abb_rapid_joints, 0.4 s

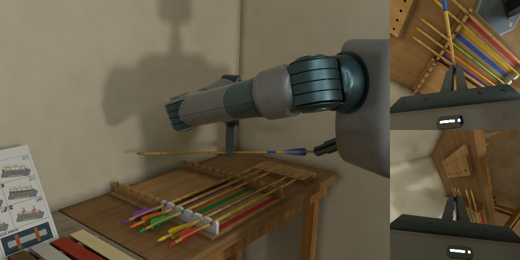R joints 1 4 10 137 36 -85 98, 554 -197 153, 75 42 -50, -63 23 -75, 8. L joints 72 24 -71 84 72 -99 127, 672 122 147, 0 0 -100, -94 34 0, 7. Torso joints 824. Base. Camera -620 803 581, 90 -38 -23, -39 -92 0
T_ROB_R: MoveAbsJ [1.1,4.2,10.4,136.9,36.2,-84.8,97.7], vmax, fine, tool0;
T_ROB_R: g_MoveTo 8.4;
T_ROB_L: MoveAbsJ [71.8,23.6,-70.9,84.3,72.0,-99.5,126.6], vmax, fine, tool0;
T_ROB_L: g_MoveTo 7.4;
Set_torso [824.0];
Set_base [0.0,0.0,0.0];

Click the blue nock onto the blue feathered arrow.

T_ROB_R: MoveAbsJ [0.8,4.8,11.2,136.8,37.5,-84.6,97.4], vmax, fine, tool0;
T_ROB_R: g_MoveTo 24.4;
T_ROB_L: MoveAbsJ [71.7,23.6,-70.6,84.2,72.4,-99.4,126.4], vmax, fine, tool0;
T_ROB_L: g_MoveTo 0.5;
Set_base [0.0,-0.1,0.0];
